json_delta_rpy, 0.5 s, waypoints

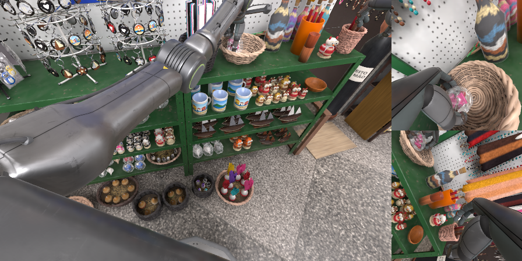R 941 -342 1042, 53 -28 -80, 68 70 21, 60, tips 17 16 148, 28 94 149, 8 95 149, -12 48 78, -25 47 71. L 933 111 913, 0 0 -100, -97 -26 0, 47, tips 18 -21 148, 28 -88 149, 8 -85 149, -12 -49 71, -25 -47 64. Camera 131 22 1300, 60 20 -78, 31 -95 0

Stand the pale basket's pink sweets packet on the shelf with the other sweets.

{"right": {"position": {"x": -0.1, "y": -0.1, "z": 0.0}, "thumb": {"thumb_x": 0.1, "thumb_y": 0.1, "thumb_z": 0.0}, "index": {"index_x": 0.0, "index_y": -0.2, "index_z": 0.0}, "middle": {"middle_x": 0.0, "middle_y": -0.3, "middle_z": -0.1}, "little": {"little_x": -0.5, "little_y": -0.1, "little_z": -0.5}}, "left": {"position": {"x": -0.8, "y": -0.2, "z": 16.3}, "grip": 0.29, "thumb": {"thumb_x": 2.0, "thumb_y": -14.0, "thumb_z": -2.0}, "index": {"index_x": -0.9, "index_y": 7.5, "index_z": -1.1}, "middle": {"middle_x": -0.1, "middle_y": 5.3, "middle_z": -1.2}, "ring": {"ring_x": -0.9, "ring_y": -2.8, "ring_z": -3.8}, "little": {"little_x": -0.4, "little_y": -2.2, "little_z": -3.2}}}
